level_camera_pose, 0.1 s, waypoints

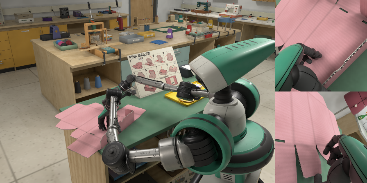R -163 716 1302, -20 96 19, -92 -12 -38, 29, tips 15 16 107, 16 77 107, 6 44 74, -10 40 66, -22 39 59. L -125 702 1033, 21 95 -21, 66 -30 -69, 96, tips 15 9 124, 21 -99 126, 4 -105 123, -12 -97 121, -28 -97 106. Base. Camera 734, 0 43 90, 100 0 0
R459679575480596519408488462029t500500500i500500500m500500500r500500500l500500500 L469675508521595479566470431096t500500500i500500500m500500500r500500500l500500500 B500500500

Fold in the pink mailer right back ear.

R458677574477596518409485462029t505501498 L469679507524594476565466432092t500497501i500498500m501503503
